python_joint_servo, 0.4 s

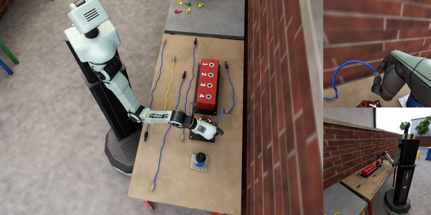R joints -29 11 122 16 -75 31, 536 371 1052, 0 63 -78, 96 21 17, 4, tips 22 40 129, 24 72 131, 8 54 76, -14 52 67. Torso joints 677. Base. Camera 893 -125 2345, -43 21 -88, 52 85 -6
arm.servo_j([-0.500, 0.184, 2.122, 0.284, -1.316, 0.541])
arm.gripper.move(0.004)
arm.move_thumb(0.022, 0.040, 0.129)
arm.move_index(0.024, 0.072, 0.131)
arm.move_middle(0.008, 0.054, 0.076)
arm.move_ring(-0.014, 0.052, 0.067)
torso.move(0.677)
base.move(0.000, 0.000, 0.000)

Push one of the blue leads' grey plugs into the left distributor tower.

arm.servo_j([-0.586, 0.012, 2.233, 0.285, -1.145, 0.849])
arm.gripper.move(0.000)
arm.move_thumb(0.025, 0.059, 0.119)
arm.move_index(0.028, 0.051, 0.119)
arm.move_middle(0.008, 0.054, 0.074)
arm.move_ring(-0.014, 0.052, 0.066)
